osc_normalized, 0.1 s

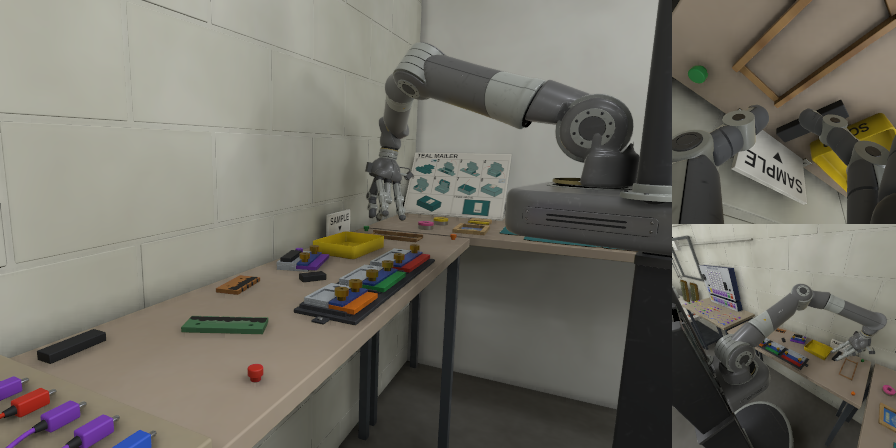R 702 -220 880, 9 18 -98, -86 50 2, 29, tips 0 -27 175, 30 119 162, 0 25 178, -30 123 158. Base. Camera -129 963 1085, 64 -75 -17, -76 -65 1

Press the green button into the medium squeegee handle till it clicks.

[0.090, -0.077, -0.003, 0.017, 0.003, -0.047, 0.61, 0.000, 0.000, 0.000, 0.000, 0.000, 0.000, 0.000, 0.000, 0.000, 0.000, 0.000, 0.000, 0.000, 0.000, 0.000]
